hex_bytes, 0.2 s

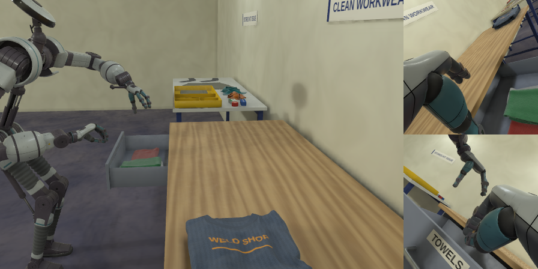R -563 599 1897, 62 65 43, 46 -75 47, 0, tips 20 51 153, 30 65 155, 6 64 154. L -376 464 2098, 30 92 -25, -64 39 66, 119, tips 21 14 152, 30 -129 154, 5 -130 155. Base. Camera 1417, 0 29 96, 100 0 0

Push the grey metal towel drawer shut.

89A78E86272576F8F8FFF8008008008008008008008008007BE90673C8847AA71E000800800800800800800800800800800800800
